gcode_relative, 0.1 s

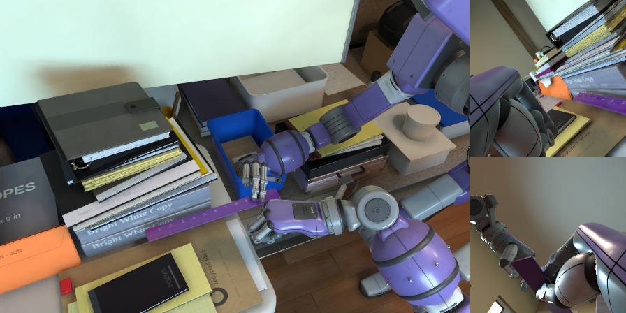R 551 -138 768, 42 91 4, -7 -1 100, 0, tips 15 41 125, 24 52 126, 7 53 125, -10 41 57. L 615 -5 838, 54 -19 -82, -77 26 -58, 0, tips 21 -44 80, 18 -47 124, 6 -44 74, -10 -40 66. Camera 799 363 1471, -25 -65 -71, -93 36 0

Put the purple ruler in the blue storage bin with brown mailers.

T1 G91 G1 X-4.9 Y-0.2 Z0.9 A-0.6 B0.0 C0.3 S0.0
